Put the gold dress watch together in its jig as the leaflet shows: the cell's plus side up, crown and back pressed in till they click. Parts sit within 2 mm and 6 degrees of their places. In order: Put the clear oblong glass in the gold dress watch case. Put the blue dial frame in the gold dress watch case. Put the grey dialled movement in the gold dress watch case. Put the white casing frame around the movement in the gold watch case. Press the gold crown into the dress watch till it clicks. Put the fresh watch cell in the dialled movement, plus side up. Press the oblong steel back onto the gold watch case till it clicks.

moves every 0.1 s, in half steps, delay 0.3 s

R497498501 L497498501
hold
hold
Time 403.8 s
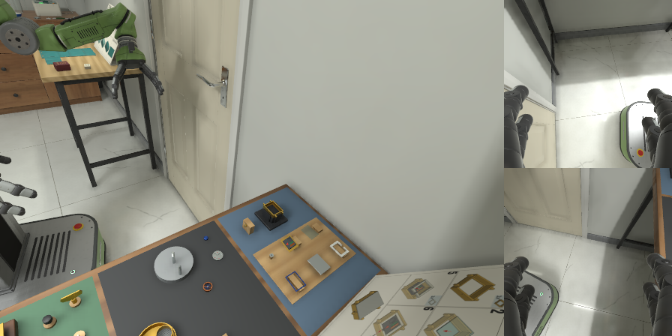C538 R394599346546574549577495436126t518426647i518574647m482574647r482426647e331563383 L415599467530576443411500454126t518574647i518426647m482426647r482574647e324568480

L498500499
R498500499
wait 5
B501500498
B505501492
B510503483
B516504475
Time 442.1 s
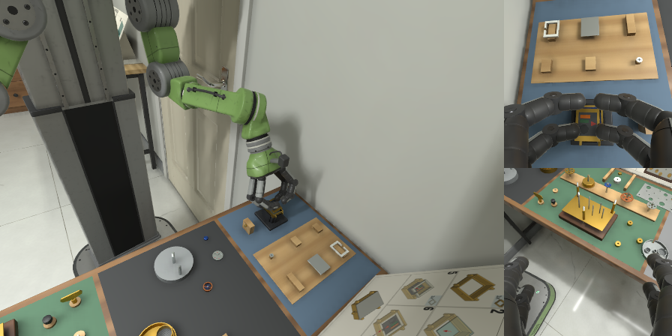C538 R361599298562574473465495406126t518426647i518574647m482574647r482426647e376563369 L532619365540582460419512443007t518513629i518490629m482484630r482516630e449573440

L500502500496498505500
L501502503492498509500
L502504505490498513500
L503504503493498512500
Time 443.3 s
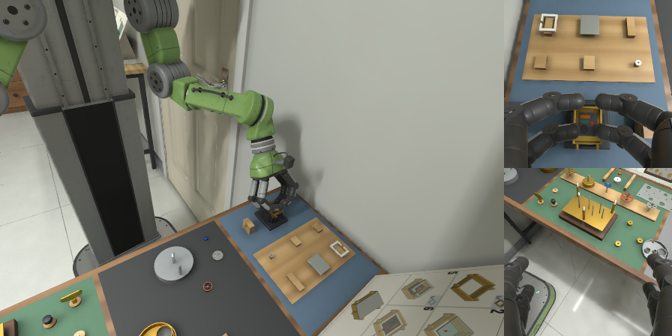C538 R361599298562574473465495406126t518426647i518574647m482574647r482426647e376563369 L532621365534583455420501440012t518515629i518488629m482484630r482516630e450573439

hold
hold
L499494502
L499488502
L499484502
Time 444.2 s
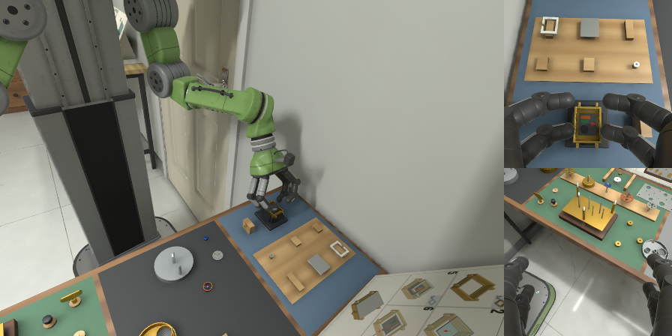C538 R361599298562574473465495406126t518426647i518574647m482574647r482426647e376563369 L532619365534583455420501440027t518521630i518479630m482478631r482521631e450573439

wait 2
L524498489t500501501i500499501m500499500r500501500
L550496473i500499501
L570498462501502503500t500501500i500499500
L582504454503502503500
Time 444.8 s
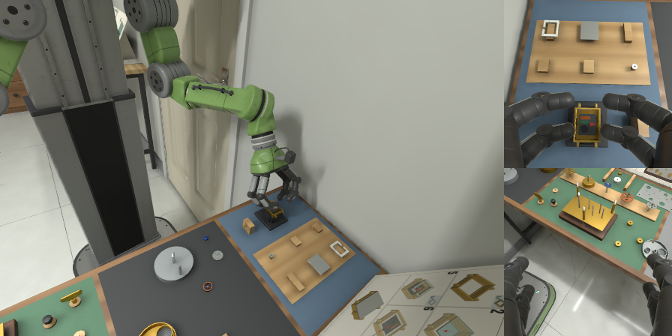C538 R361599298562574473465495406126t518426647i518574647m482574647r482426647e376563369 L532617365534583455420501440027t518521630i518479630m482478631r482521631e450573439

Re500498500 L590508451503500503500e588490440
L587510452504500502500
L585514453504502502500
L579518457
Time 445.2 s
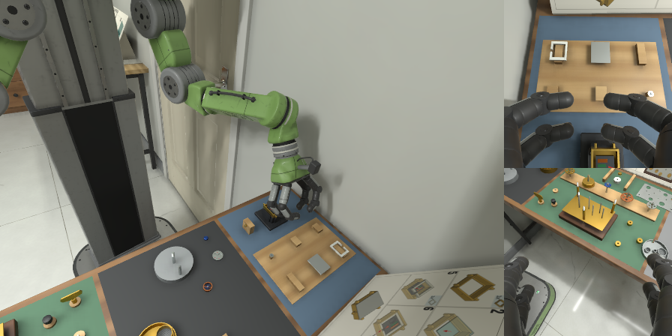C538 R361599298562574473465495406126t518426647i518574647m482574647r482426647e376563369 L547618356532584456419500441029t518522631i518478631m482477631r482522631e464572429

L562520466502500501500
L544518477
L522508490
hold
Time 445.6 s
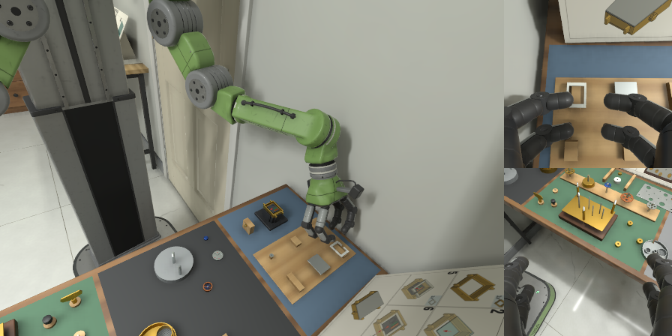C538 R362599298562574473465495406126t518426647i518574647m482574647r482426647e376563369 L566622346530585457418500442029t518522630i518478631m482477631r482522631e483566416

hold
hold
L499500502
L499506502e503486499
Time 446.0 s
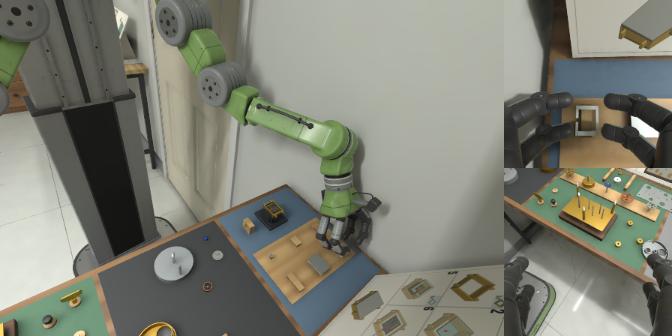C538 R362599298562574473465495406126t518426647i518574647m482574647r482426647e376563369 L572624342529586458419500442029t518522630i518478631m482477631r482522631e490562412

L500516504e503486499
L500518504e503494499
L498516504e500502500
L499504502e501500498
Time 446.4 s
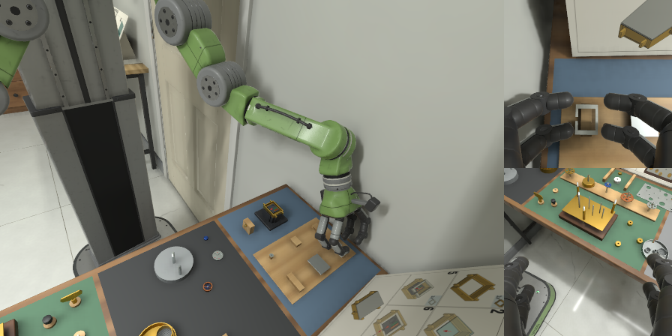C538 R361599298562574473465495406126t518426647i518574647m482574647r482426647e376562369 L572625342530586458419500442029t518522630i518478631m482477631r482522631e490561412

Le500500500
hold
L499500502t500495500i500505500m500505500r500495500
hold
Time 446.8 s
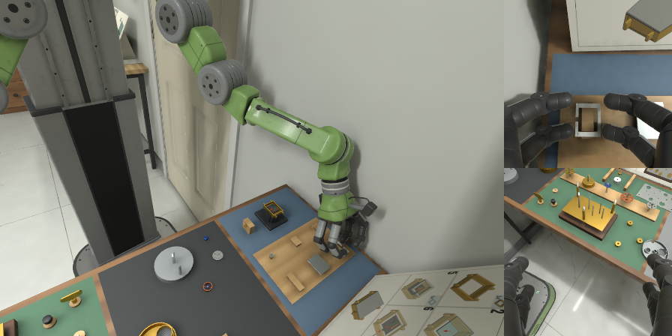C538 R361599298562574473465495406126t518426647i518574647m482574647r482426647e376562369 L572628343530586458419500442029t518522630i518478631m482477631r482522631e490561412

Lt500495500i500505500m500505500r500495500
Lt500500499i500502498m500503498r500497498
Lt500499499i500503498m500505497r500495497
hold
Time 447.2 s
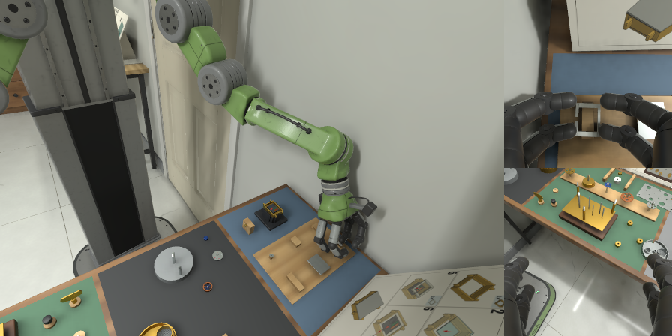C538 R361599298562574473465495406126t518426647i518574647m482574647r482426647e376562369 L572628343530586458419500442021t518518630i518482631m482481631r482519631e490561412

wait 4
L499494502t500501500m500504498r500496498
L497488501m500505498r500495498
L490478504500502500500t500500499
L481470509503506497500
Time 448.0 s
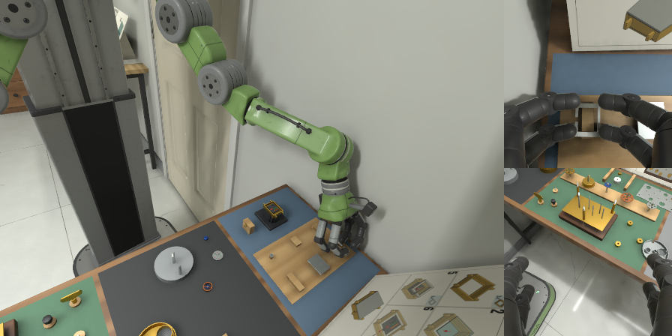C538 R361599298562574473465495406126t518426647i518574647m482574647r482426647e376562369 L572628343530586458419500442016t518517629i518485629m482481631r482519631e490561412

L476472511513520495500
L469480511521538491500
L463486510528554490500t500500501
L459490509533566490500
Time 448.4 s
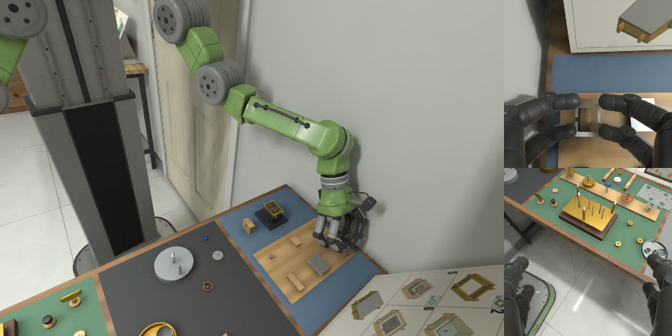C538 R362599298562574473465495406126t518426647i518574647m482574647r482426647e376562369 L570624344530586458417501444016t518517629i518485629m482481631r482519631e488562413

L460492511534572491500
L461494514533574494500
L461494516529574497500
L463496517527576498500
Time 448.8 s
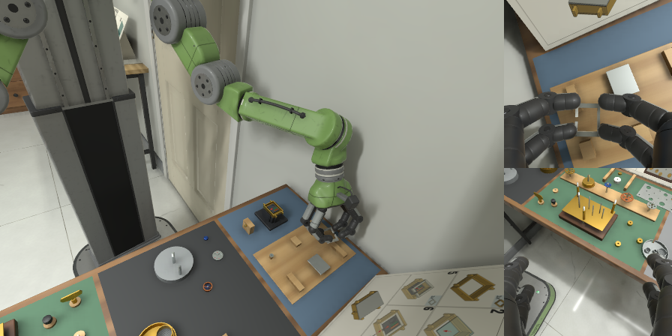C538 R361599298562574473465495406126t518426647i518574647m482574647r482426647e376562369 L562621346522591466403516480016t518517629i518485629m482481631r482519631e486562413

L462498519526578500500
L464496519523578501500
L465496522520578504500
L466496523518578508500e507498488
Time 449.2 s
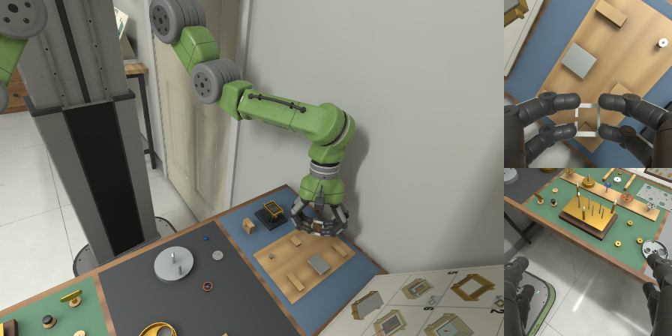C538 R361599298562574473465495406126t518426647i518574647m482574647r482426647e376562369 L553620350511597478410519539016t518517629i518485629m482481631r482519631e486560411

L468496525517578511500
L469496526514578513500
L472494525513578516500
L472494525510578517500
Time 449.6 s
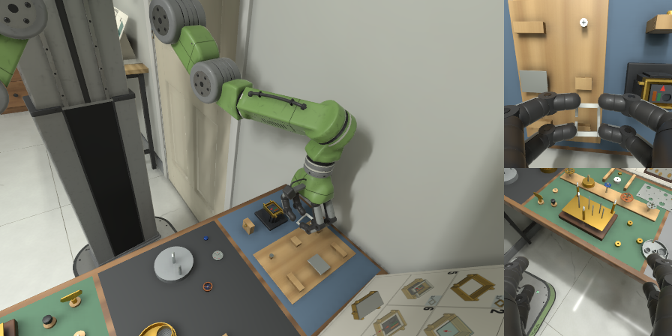C538 R361599298562574473465495406126t518426647i518574647m482574647r482426647e376562369 L545619354500600491447508585016t518517629i518485629m482481631r482519631e486560409

L475494524507578520500
L476496527506578522500
L476496525502576525500
L477496523500574526500
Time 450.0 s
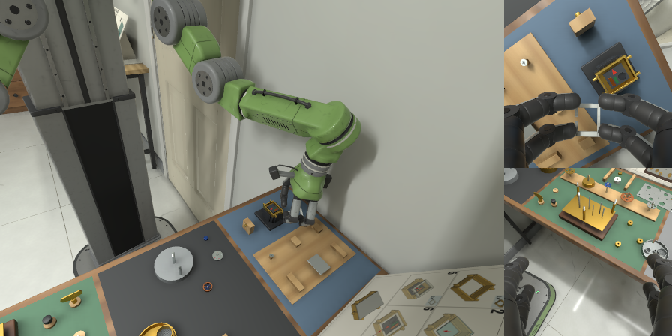C538 R361599298562574473465495406126t518426647i518574647m482574647r482426647e376563369 L539619360488599504504497600016t518517629i518485629m482481631r482519631e487558408

L479498524500568526500
L480502522498558525500
L481506518497540518500
L482508516498522510500
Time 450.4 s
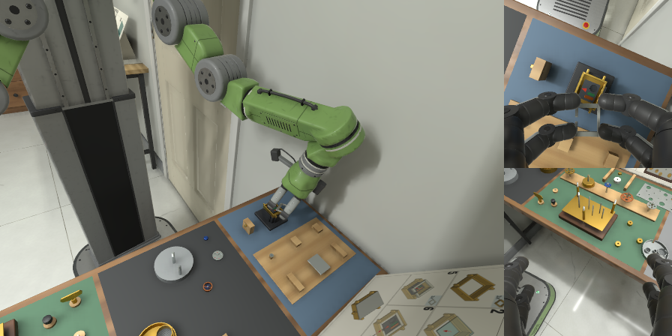C538 R361599298562574473465495406126t518426647i518574647m482574647r482426647e376563369 L533618366476596516559501581016t518517629i518485629m482481631r482519631e489556406

L487504510500508504500
hold
L499500502500500500500
hold
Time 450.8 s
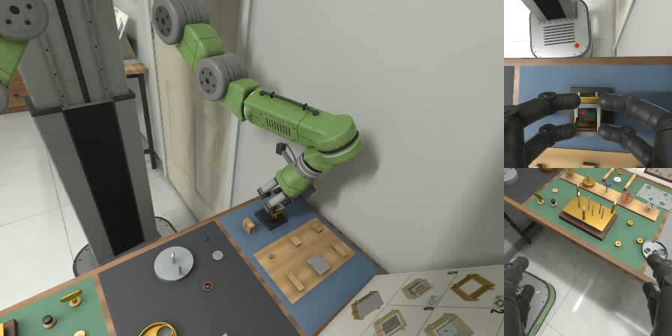C538 R361599298562574473465495406126t518426647i518574647m482574647r482426647e376563369 L529619370470592524581512558016t518517629i518485629m482481631r482519631e490556405

hold
hold
hold
hold
hold
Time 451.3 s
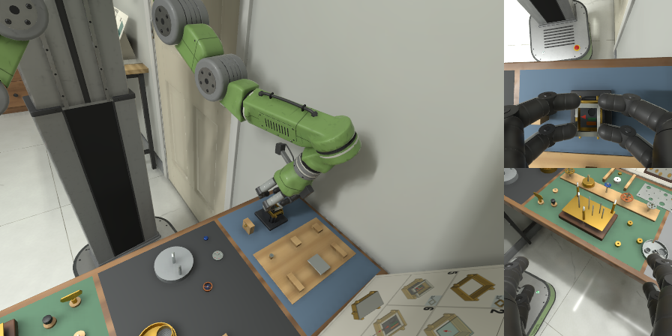C538 R361599298562574473465495406126t518426647i518574647m482574647r482426647e376563369 L529619370470592524581512557016t518517629i518485629m482481631r482519631e489556405

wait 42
L497504501493498497500
L497508501486498496500
L498508506490500498500
L500504504
L500502504
L503500503
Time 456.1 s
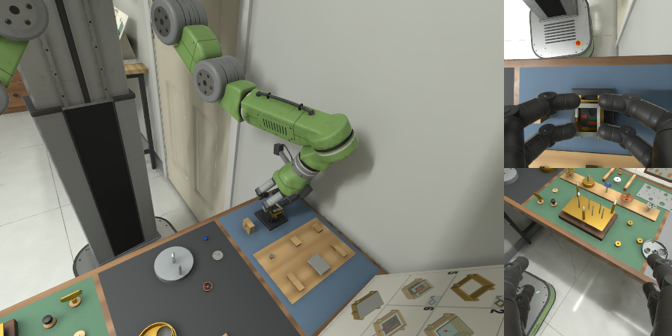C538 R361599298562574473465495406126t518426647i518574647m482574647r482426647e376563369 L528620370471594519581514557016t518517629i518485629m482481631r482519631e488558407

L501500503506498496500
L497500501514498493500
L496500500518498494500
L496502500518498494500
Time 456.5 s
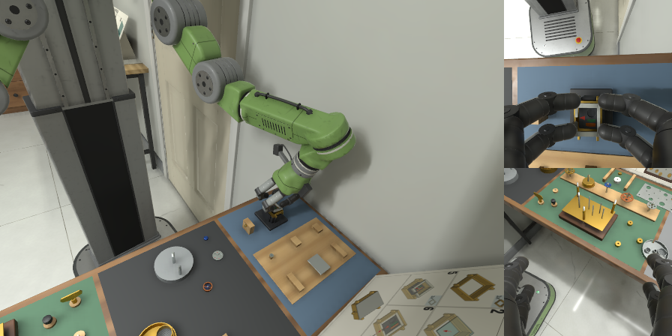C538 R361599298562574473465495406126t518426647i518574647m482574647r482426647e376563369 L529621370471594518581514557016t518517629i518485629m482481631r482519631e487559408

hold
L497502501502500496500
L499500502493500495500
L497500503490500493500
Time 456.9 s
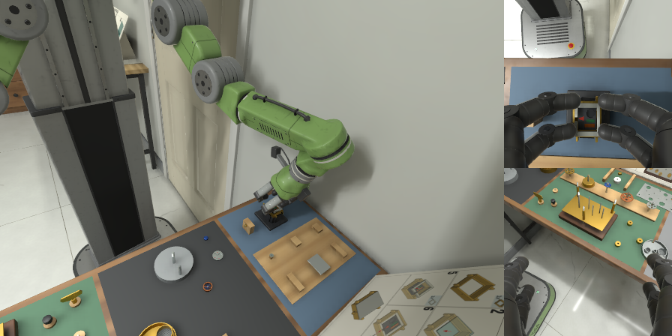C538 R361599298562574473465495406126t518426647i518574647m482574647r482426647e376563369 L529622370475593528581504559016t518517629i518485629m482480631r482519631e488557405

Lt500502500i500498500m500502498r500498498
Lt500506501i500493501m500498499r500503499
Lt500508501i500490502m500495500r500506500
Lm500494501r500506501
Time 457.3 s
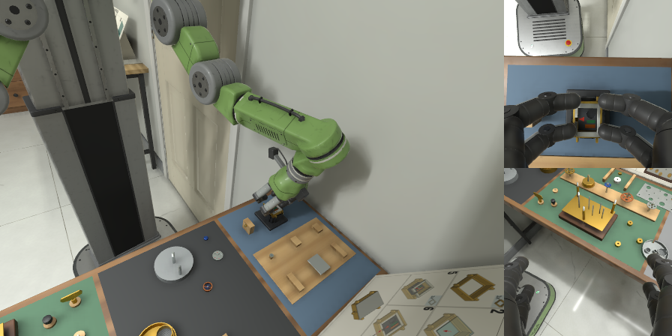C538 R361599298562574473465495406126t518426647i518574647m482574647r482426647e376563369 L528622370479594526581502559016t518517629i518485629m482480631r482519631e485559407

hold
Lm500498500r500502500
hold
hold
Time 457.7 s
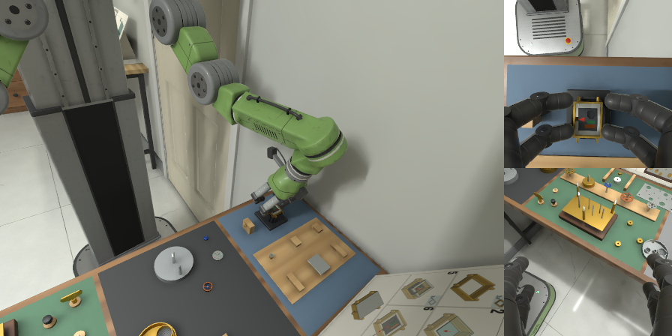C538 R361599298562574473465495406126t518426647i518574647m482574647r482426647e376563369 L528622370479594525581502559032t518524630i518477630m482477630r482523630e485560407

L499494502
L499488502
L499484502
L499484502
L499490502
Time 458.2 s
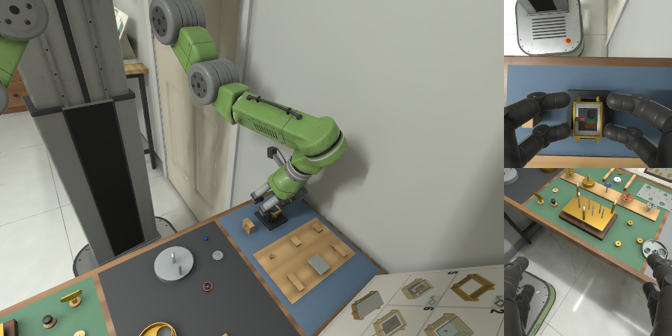C538 R361599298562574473465495406126t518426647i518574647m482574647r482426647e376563369 L528622370479594525581502559035t518525630i518475631m482475631r482525631e485559407

hold
hold
L494496500500514496500t500493500i500506500m500506500r500495500
L488494497500530489500t500488500i500511500m500511500r500489500
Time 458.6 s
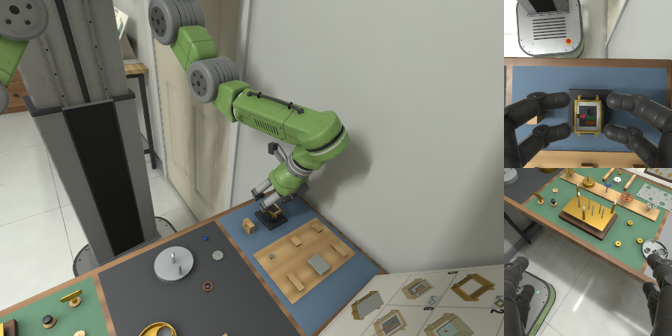C538 R361599298562574473465495406126t518426647i518574647m482574647r482426647e376563369 L528619370479594525581502559035t518525630i518475631m482475631r482525630e485558407

L483496493502542486500t500488500i500512500m500512500r500488500
L482498490506548485500t500501499i500502499m500501499r500499499
L481500490509550484500t500500498i500504497m500503497r500497497
L481502488511552485500t500501500i500503500m500503500r500497500
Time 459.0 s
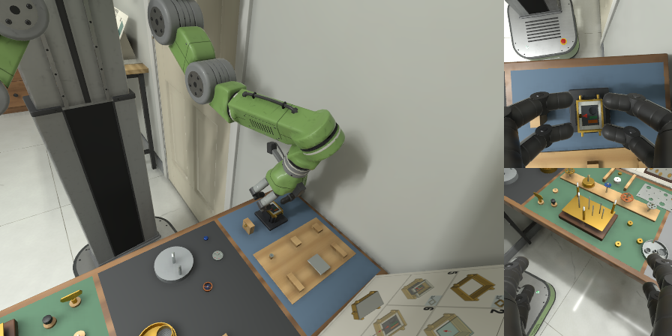C538 R362599298562574473465495406126t518426647i518574647m482574647r482426647e376563369 L528618370486595527587499550024t518519631i518480631m482480631r482521631e482560407

L482504486514550487500t500498501r500496501
L482504486518550488500t500496501
L481502488520548489500t500498499i500502499m500501499r500499499
L482502486522548490500t500496498i500505497m500505497r500495497
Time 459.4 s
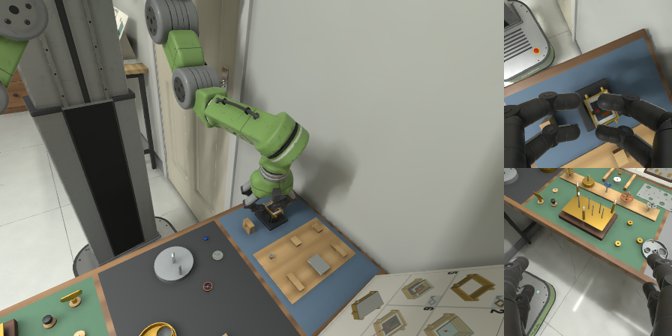C538 R361599298562574473465495406126t518426647i518574647m482574647r482426647e376563369 L524618367508594534598486513014t518516629i518486629m482485629r482515629e474565408

L483504484525546491500t500501500i500501500m500501500r500499500
L481504483528544490500t500499500i500503499m500503499r500497499
L480504485530544491500t500500502i500497502m500498502r500502502
L479504483532542492500t500499501
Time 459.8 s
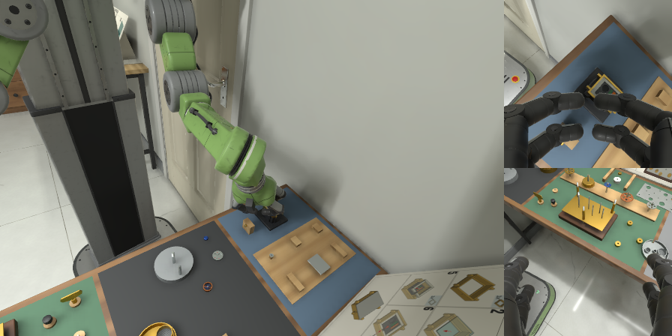C538 R361599298562574473465495406126t518426647i518574647m482574647r482426647e376563369 L521619364530586541594479474007t518513629i518489629m482489629r482512629e467568407

L480506481534540492500
L479508483535538493500
L482508486533532494500
L485508489528524496500
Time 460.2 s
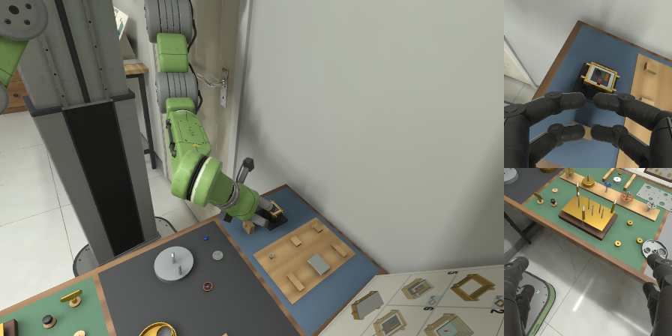C538 R361599298562574473465495406126t518426647i518574647m482574647r482426647e376563369 L517620360550573546578484440007t518512631i518489630m482489630r482511630e462568404

L492506494514512497500
hold
L501498503500500500500
hold
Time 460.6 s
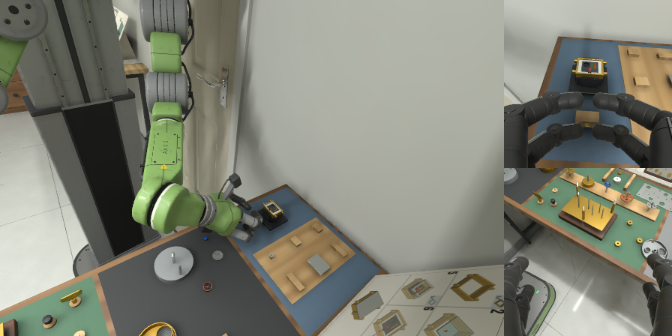C538 R361599298562574473465495406126t518426647i518574647m482574647r482426647e376563369 L514621356565559549561499420008t518512631i518488631m482488631r482512630e459567399

hold
hold
L504510506
L507518509
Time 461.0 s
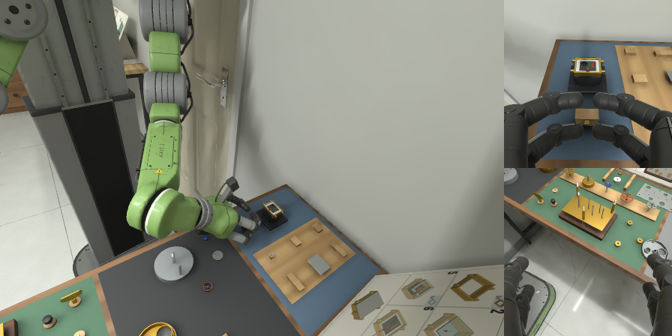C538 R361599298562574473465495406126t518426647i518574647m482574647r482426647e376563369 L514621355566557549559500420008t518512631i518488631m482488631r482512630e459567399

L505516509
L502510505
hold
hold
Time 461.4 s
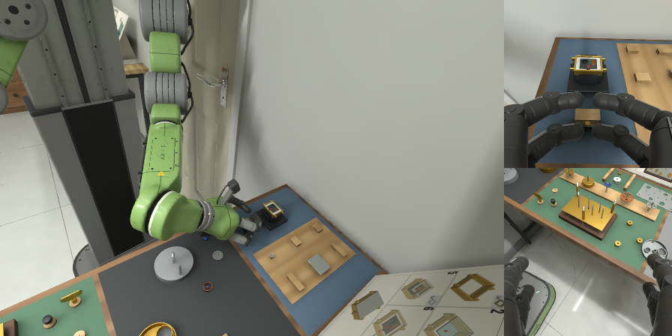C538 R361599298562574473465495406126t518426647i518574647m482574647r482426647e376563369 L514624356566557549560500420008t518512631i518488631m482488631r482512630e459567399

Lt500497500i500503500m500503500r500497500
Lt500495500i500505500m500505500r500495500
L501500503t500495500i500505500m500505500
Lt500496500i500505500m500505500r500495500
Lt500501500i500501500m500501500r500499500
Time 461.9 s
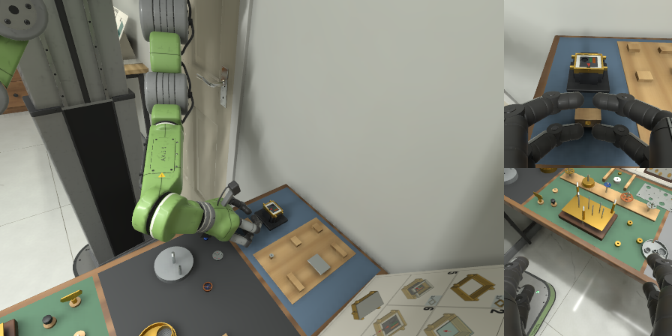C538 R361599298562574473465495406126t518426647i518574647m482574647r482426647e376563369 L515625356566557549560500420007t518511631i518488631m482489631r482512631e459567399

Lt500500498i500503497m500504497r500496497
Lt500498498i500505496m500507496r500494496
Lt500497498m500507496
Lt500499500i500502499m500504498r500496498
L499500502i500501500r500497498
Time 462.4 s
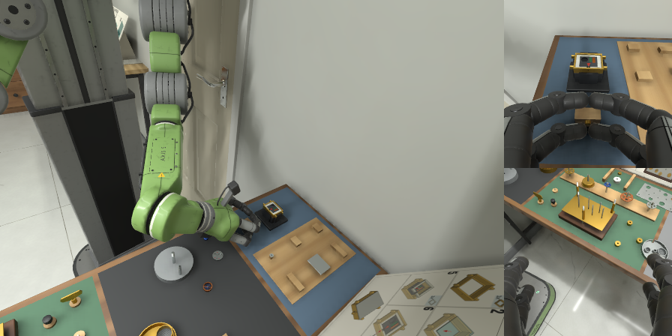C538 R361599298562574473465495406126t518426647i518574647m482574647r482426647e376563369 L515625356566557549560500420000t518507630i518494630m482492631r482509631e459567398

L496500500
L493500497
L490498493500502500500i500502499r500497499
L488498493
L489496495
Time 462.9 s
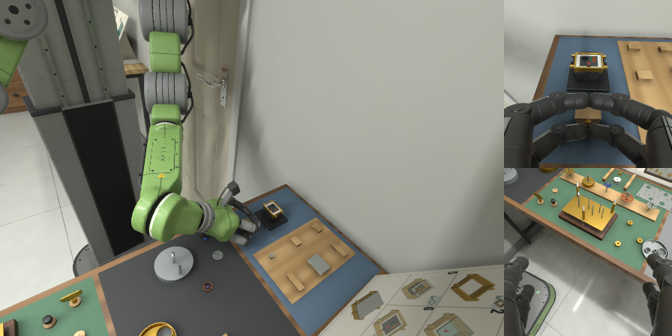C538 R361599298562574473465495406126t518426647i518574647m482574647r482426647e376563369 L514625356566557549560500420000t518507630i518494630m482493630r482507630e459567398

L494490498
L503482503
L512480512
L527484524497498503500
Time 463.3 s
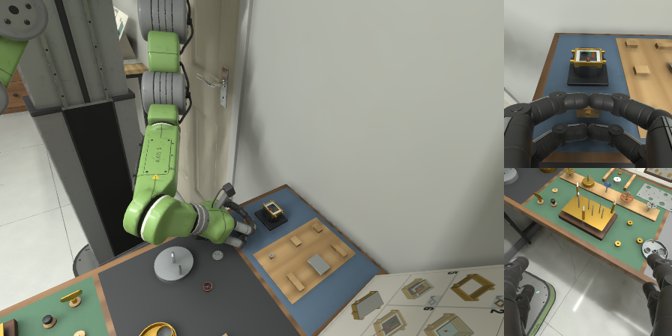C538 R361599298562574473465495406126t518426647i518574647m482574647r482426647e376563369 L512625354566557548559500419000t518507630i518494630m482494630r482507630e458566397

L540492534496498505500
L547498537
L545502537499500502500
L534500527
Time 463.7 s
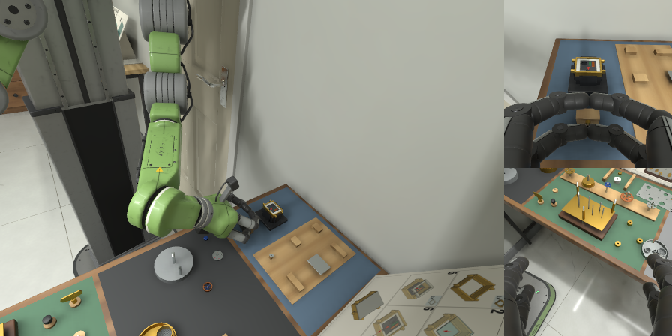C538 R361599298562574473465495406126t518426647i518574647m482574647r482426647e376563369 L514621356565559548559500419000t518507630i518494630m482494630r482507630e459568400

L523500518
hold
L502500505
hold
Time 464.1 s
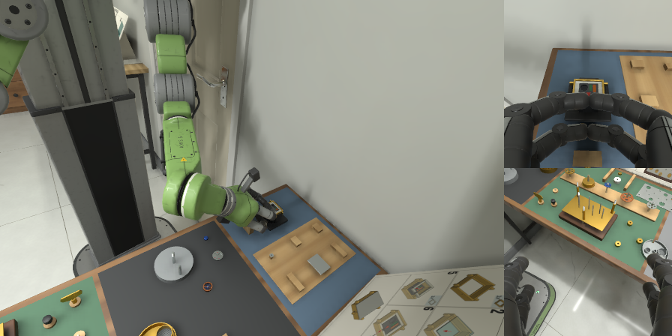C538 R361599298562574473465495406126t518426647i518574647m482574647r482426647e376563369 L524621363564561548560500420000t518507630i518494630m482494630r482507630e461570406

hold
hold
L486496492501500498500r500499499
L471492481t500501500i500499500m500499500r500501500
L462496473501500498500t500504501i500495501m500496501r500504501
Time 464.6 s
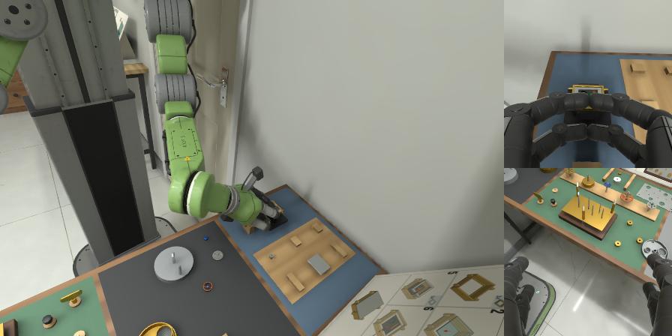C538 R361599298562574473465495406126t518426647i518574647m482574647r482426647e376563369 L525621364564560547560500420000t518507630i518494630m482494630r482507630e462570407

L457500469502500496500t500505501i500494501m500495501r500505501
L462504473503500497500
L471504481i500498500m500497500
L486504492500500500500
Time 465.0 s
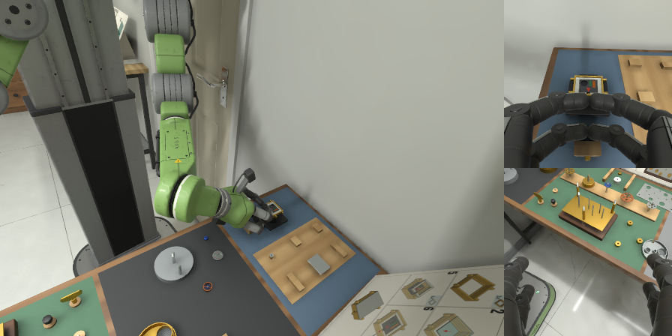C538 R361599298562574473465495406126t518426647i518574647m482574647r482426647e376563369 L520621360565559548559500420000t518509630i518492630m482492630r482508630e460569404

hold
hold
hold
hold
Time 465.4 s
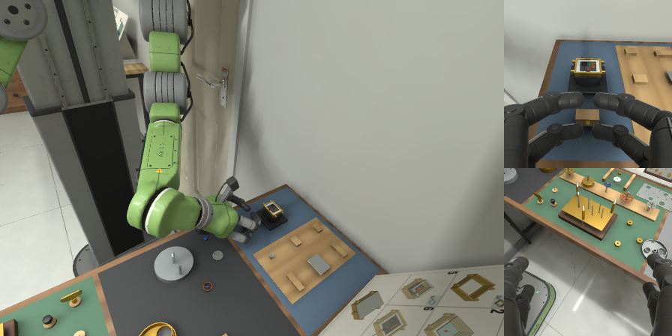C538 R361599298562574473465495406126t518426647i518574647m482574647r482426647e376563369 L514622356566557549559500420008t518512631i518488631m482488631r482512631e459567399

L502508505
L506516507
L506516507
L503510503
